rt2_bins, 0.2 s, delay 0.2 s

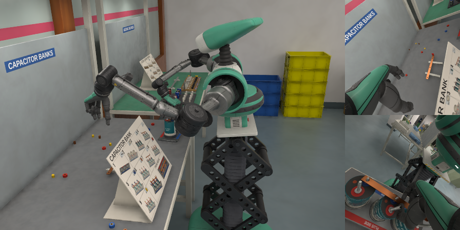R 325 -226 120, 1 1 -100, -98 17 -1, 4, tips 18 33 107, 19 59 108, 6 45 63, -10 43 56, -22 42 51. L 519 418 345, 0 0 -100, -76 65 -1, 73, tips 15 -3 125, 24 -91 126, 6 -91 126, -10 -40 66, -21 -39 59. Base. Camera 58 1493 784, 15 -92 -36, -99 -15 -3

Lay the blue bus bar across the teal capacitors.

0 128 128 128 128 128 128 254 128 128 128 128 128 128 128 128 128 128 128 128 128 128 128 128 128 128 128 128 128 62 128 128 128 128 128 128 128 128 128 128 128 128 128 128 128 128 128 128
